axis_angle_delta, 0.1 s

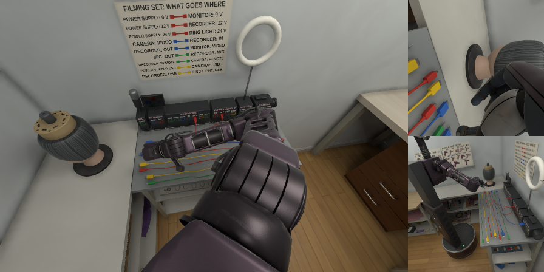R 442 -261 131, 45 -39 -80, 68 73 3, 17, tips 13 18 104, 13 60 105, 5 36 62, -8 34 55, -18 33 50. Base. Head -59 52. Camera 88 -68 697, 31 -53 -79, -86 -51 0

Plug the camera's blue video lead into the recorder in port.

position: 2.2 -1.0 0.0; rotation: 0.68 -0.03 -0.73 17.2; gripper: 1.7; thumb: 0.0 0.0 0.0; index: 0.0 -0.1 0.0; middle: 0.0 0.0 0.0; ring: 0.0 0.0 0.1; little: 0.0 0.0 0.0
base: 0.0 0.0 0.0
